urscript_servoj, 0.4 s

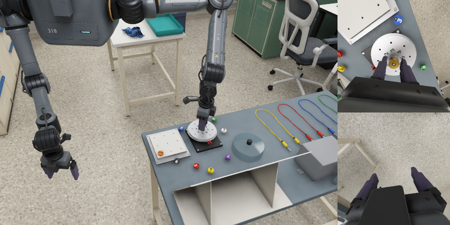R joints 15 -8 -32 79 11 -95 21, 463 -2 857, 0 0 -100, 0 -100 0, 94. L joints 62 104 -112 111 -41 -10 163, 173 563 894, 0 0 -100, -95 32 0, 37. Torso joints 537. Base. Camera 1034 444 1717, -75 -4 -66, -6 100 1
servoj([0.2563, -0.1396, -0.5502, 1.3708, 0.1949, -1.6629, 0.3714]) # right
rq_move(0) # right
servoj([1.0770, 1.8157, -1.9479, 1.9362, -0.7186, -0.1665, 2.8395]) # left
rq_move(155) # left
set_torso([0.537])
set_base([0.000, 0.000, 0.0000])

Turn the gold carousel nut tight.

servoj([1.0766, 1.8155, -1.9478, 1.9361, -0.7183, -0.1666, 2.8372]) # left
rq_move(251) # left
